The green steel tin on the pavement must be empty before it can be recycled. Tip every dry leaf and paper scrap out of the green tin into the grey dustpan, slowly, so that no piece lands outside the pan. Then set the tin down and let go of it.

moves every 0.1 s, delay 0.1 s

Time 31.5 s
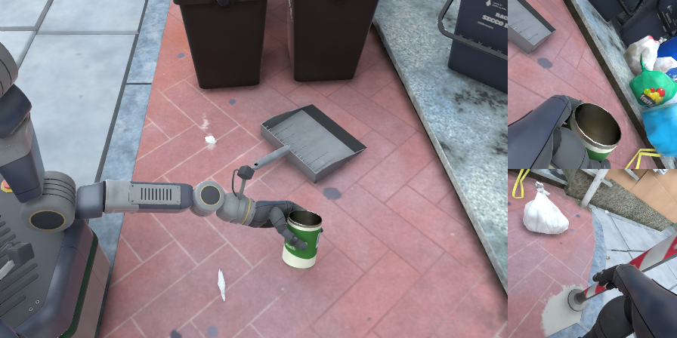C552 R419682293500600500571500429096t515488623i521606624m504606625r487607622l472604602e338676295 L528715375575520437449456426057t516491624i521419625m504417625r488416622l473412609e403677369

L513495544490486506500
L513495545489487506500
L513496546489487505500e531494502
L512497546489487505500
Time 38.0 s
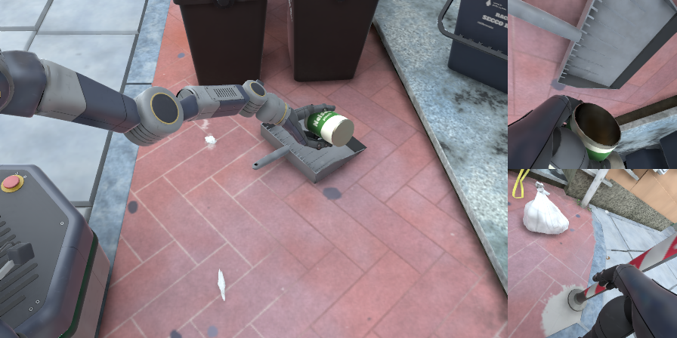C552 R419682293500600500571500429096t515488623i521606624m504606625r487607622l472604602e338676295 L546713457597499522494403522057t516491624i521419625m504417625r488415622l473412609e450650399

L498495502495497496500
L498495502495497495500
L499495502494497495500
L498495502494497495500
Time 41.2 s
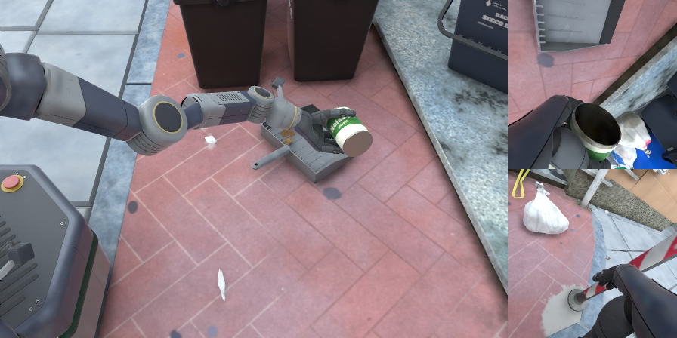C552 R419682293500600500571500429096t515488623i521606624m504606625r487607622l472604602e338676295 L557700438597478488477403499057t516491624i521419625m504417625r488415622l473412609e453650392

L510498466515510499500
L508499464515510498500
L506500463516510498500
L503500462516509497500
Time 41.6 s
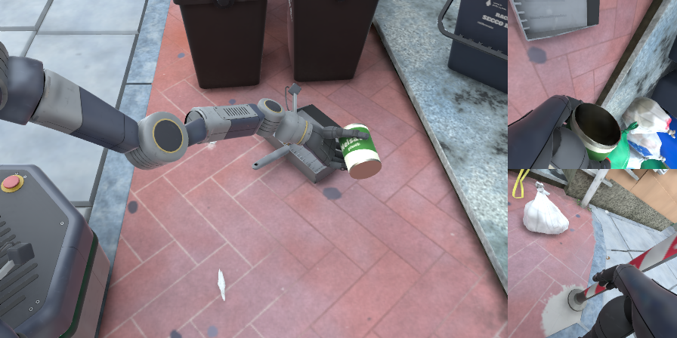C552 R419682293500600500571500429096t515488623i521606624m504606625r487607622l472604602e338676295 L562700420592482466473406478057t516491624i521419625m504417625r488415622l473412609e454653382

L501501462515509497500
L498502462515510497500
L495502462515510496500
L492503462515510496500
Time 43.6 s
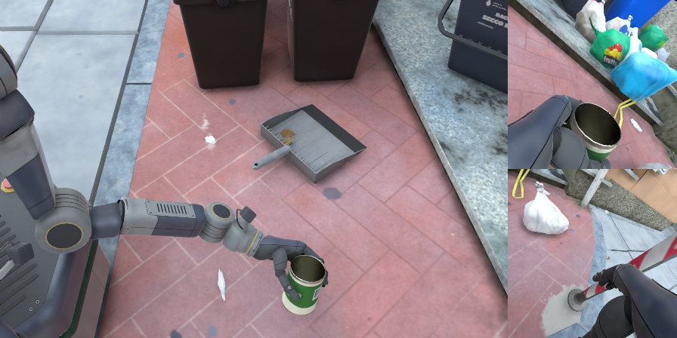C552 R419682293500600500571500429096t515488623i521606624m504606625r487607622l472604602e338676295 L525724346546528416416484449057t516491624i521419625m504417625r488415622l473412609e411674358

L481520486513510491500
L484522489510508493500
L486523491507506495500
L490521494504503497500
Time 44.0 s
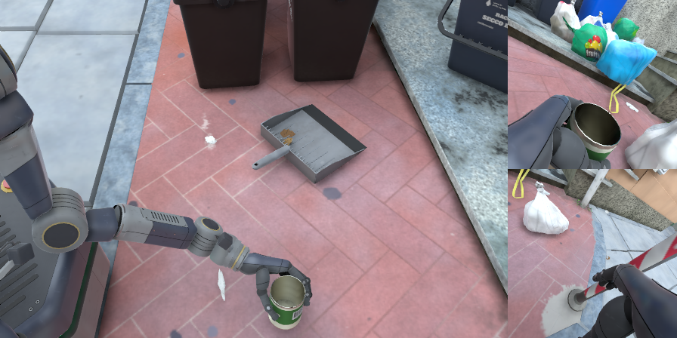C552 R419682293500600500571500430096t515488623i521606624m504606625r487607622l472604602e338676295 L516734340538538416408503460057t516491624i521419625m504417625r488415622l473412609e411675358

L494518497502501499500
L497513498
L499508499
hold
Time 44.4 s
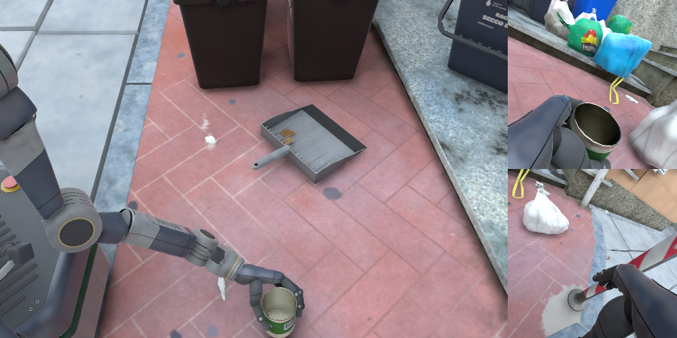C552 R419682293500600500571500429096t515488623i521606624m504606625r487607622l472604602e338676295 L513743338537540416407507463057t516491624i521419625m504417625r488415622l473412609e417673358

L499501500
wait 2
Lt500494500i500502500m500501500r500502500
Lt500501500i500501500m500501500r500501500
Lt500502500i500499500m500498500r500498500l500498500
Lt500503500i500497500m500497500r500497500l500497499
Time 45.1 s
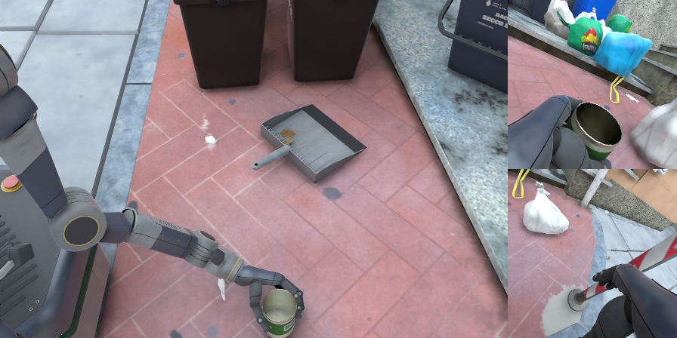C552 R419682293500600500571500430096t515488623i521606624m504606625r487607622l472604602e338676295 L513743338537540416407507463059t517492624i521419625m504417625r488415622l473412609e418673358

Lt499503500i500496500m500495500r500496500l500496499
L500499500t499507500i500490500m500492500r500492500l500493497
Lt499510500i500487500m500489500r500489500l500492497
Lr500493500l499494497
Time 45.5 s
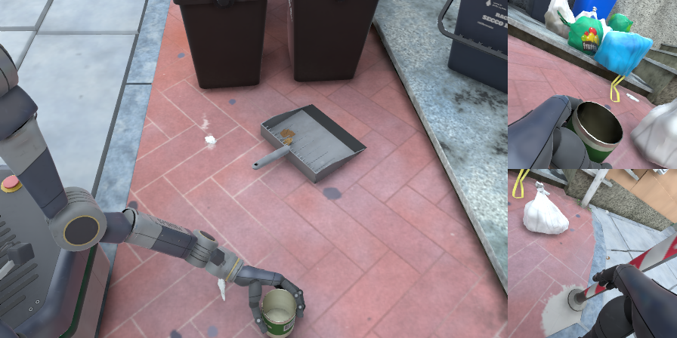C552 R419682293500600500571500429096t515488623i521606624m504606625r487607622l472604602e338676295 L512744338537540416407507463072t516497624i522411625m504410625r488408622l473406607e418673358

Lt499504500l500498499
hold
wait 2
L499497501t500507499i499496501m500493500r500492500l500495498
L498492504t500509499i500491499m500490500r500490500l499493497
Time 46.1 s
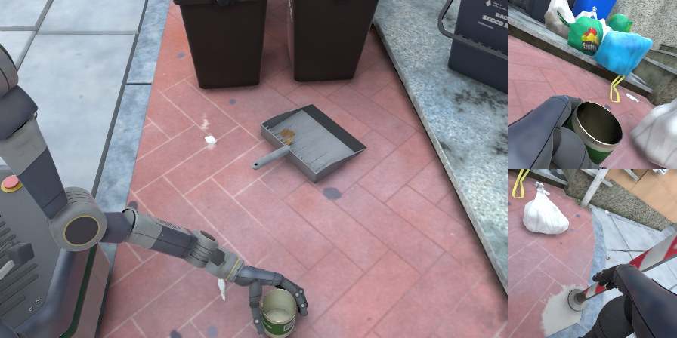C552 R419682293500600500571500429096t515488623i521606624m504606625r487607622l472604602e338676295 L513744338537540416407507463086t515504624i522403625m504403625r488403622l473402606e417673358

L497483508i500493499m500492500r500493500
L495474511r500497500
L493465515
L492458517
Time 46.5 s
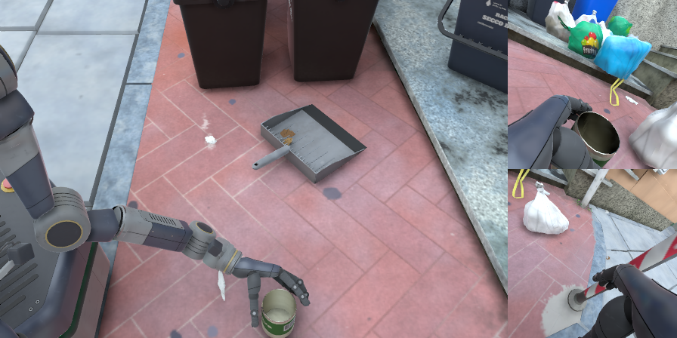C552 R419682293500600500571500429096t515488623i521606624m504606625r487607622l472604602e338676295 L511735342537541416407507463096t515512623i521394624m504394625r488393622l472397603e404676362

L492454517
L493453517
L494455515
L494459513e482495534
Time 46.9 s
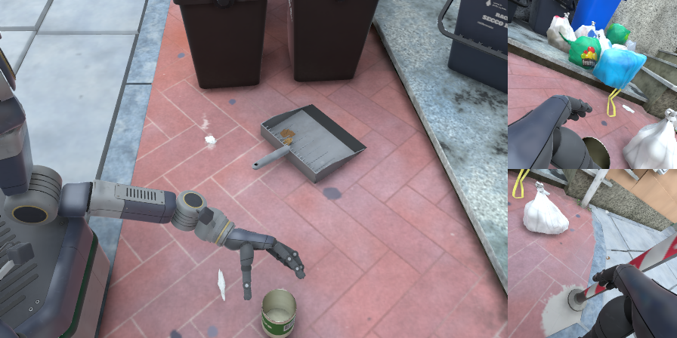C552 R419682293500600500571500430096t515488623i521606624m504606625r487607622l472604602e338676295 L508718349537541416407507463096t515512623i521394624m504394625r488393622l472397603e392676375

L495466510
L497474507
L498483505
hold
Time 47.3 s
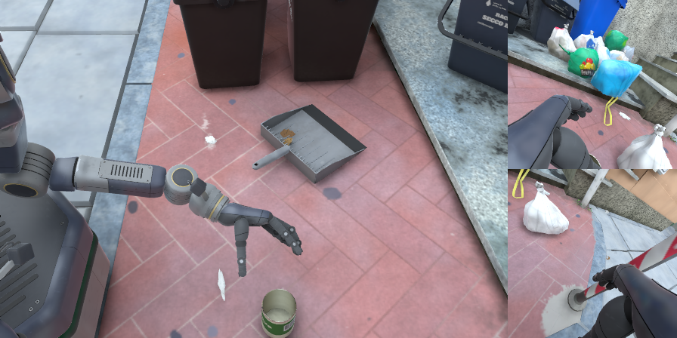C552 R419682293500600500571500429096t515488623i521606624m504606625r487607622l472604602e338676295 L506702354537541416407507463096t515512623i521394624m504394625r488393622l472397603e386674388

hold
hold
hold
hold
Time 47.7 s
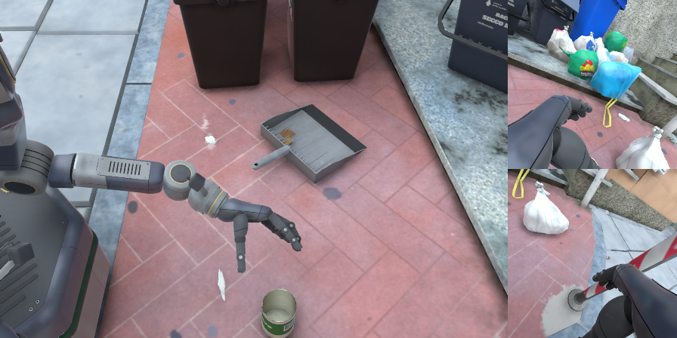C552 R419682293500600500571500430096t515488623i521606624m504606625r487607622l472604602e338676295 L506701354537540416407507463096t515512623i521394624m504394625r488393622l472397603e386674388

hold
hold
hold
hold
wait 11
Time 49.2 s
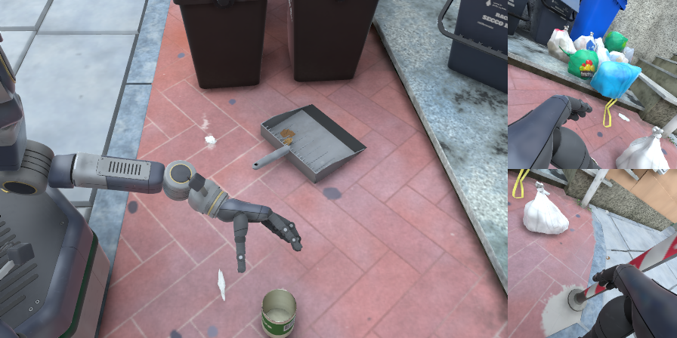C552 R419682293500600500571500430096t515488623i521606624m504606625r487607622l472604602e338676295 L506701354537540416407507463096t515512623i521394624m504394625r488393622l472397603e386674388

hold
hold
hold
hold
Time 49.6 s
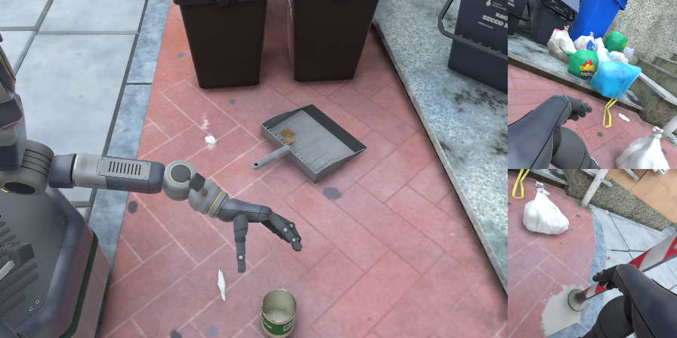C552 R419682293500600500571500429096t515488623i521606624m504606625r487607622l472604602e338676295 L506701354537540416407507463096t515512623i521394624m504394625r488393622l472397603e386674388

hold
hold
hold
hold
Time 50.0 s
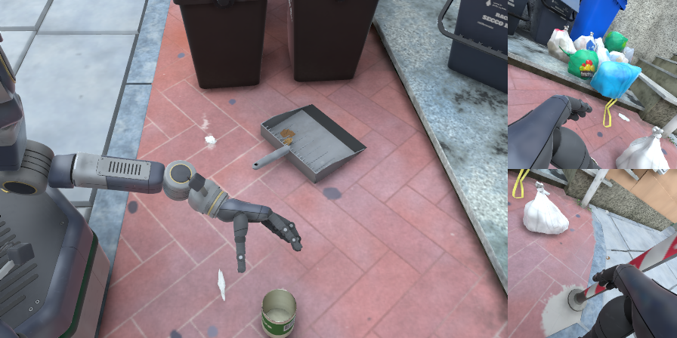C552 R419682293500600500571500430096t515488623i521606624m504606625r487607622l472604602e338676295 L506701354537540416407507463096t515512623i521394624m504394625r488393622l472397603e386674388

done
